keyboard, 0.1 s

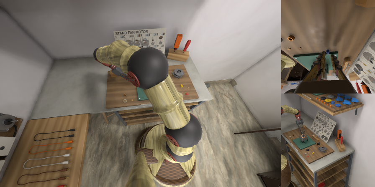R -68 605 462, 58 81 2, -5 1 100, 20. Camera 677, 0 88 47, 100 0 0

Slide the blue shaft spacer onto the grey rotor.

> d1 f2
